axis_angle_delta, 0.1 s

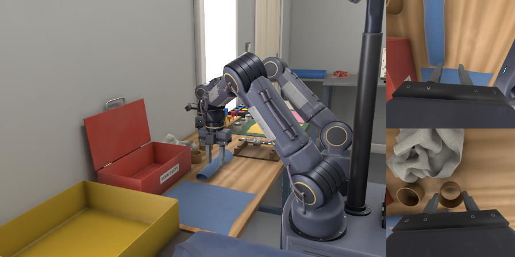R 605 -252 56, 0 1 -100, 0 -100 -1, 58. L 445 0 77, 0 0 -100, -100 0 0, 38. Camera -61 1112 560, 45 -85 -28, -89 -46 -4

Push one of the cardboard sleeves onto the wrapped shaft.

right position: -0.7 -0.3 1.6; rotation: 1.00 0.01 0.00 4.3; gripper: 5.6
left position: 0.0 0.0 0.0; rotation: -0.50 -0.85 -0.17 0.1
